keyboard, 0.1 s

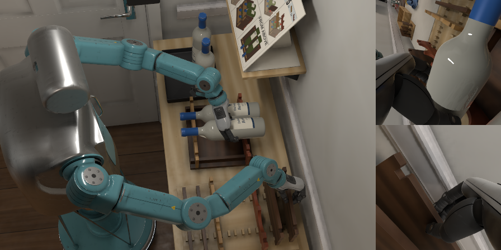R 344 1538 516, 6 94 -34, 99 -2 12, 7, tips 15 36 124, 24 59 125, 6 58 125. L 155 1513 776, 46 88 10, -10 -7 99, 67, tips 17 -6 124, 22 -89 126, 4 -88 125. Base. Camera 1671, 0 89 46, 100 0 0

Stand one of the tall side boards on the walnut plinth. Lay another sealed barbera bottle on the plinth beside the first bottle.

R> x7 L> f4 l1 x15
